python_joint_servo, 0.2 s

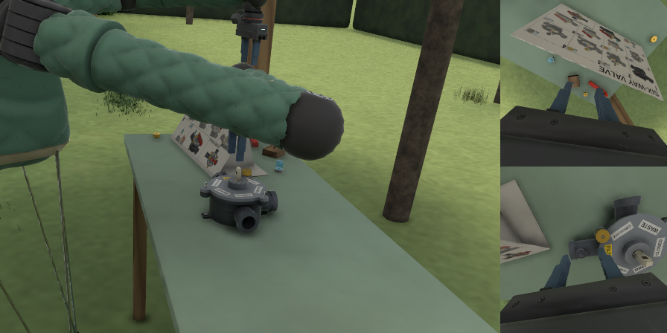R joints 74 58 -86 129 -103 87 85, 588 -227 136, 1 1 -100, -25 -97 -1, 52. L joints 95 29 -87 94 95 -95 65, 810 31 343, 0 0 -100, 0 100 0, 43. Torso joints 729. Base. Camera -204 -1248 596, 60 72 -36, 79 -61 9
right.servo_j([1.293, 1.017, -1.496, 2.248, -1.798, 1.526, 1.485])
right.gripper.move(0.052)
left.servo_j([1.665, 0.505, -1.513, 1.644, 1.654, -1.661, 1.143])
left.gripper.move(0.043)
torso.move(0.729)
base.move(0.000, 0.000, 0.000)

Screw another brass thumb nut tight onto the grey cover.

right.servo_j([1.292, 0.896, -1.510, 2.253, -1.818, 1.547, 1.540])
left.servo_j([1.666, 0.504, -1.513, 1.643, 1.654, -1.661, 1.143])
base.move(0.000, 0.000, -0.001)
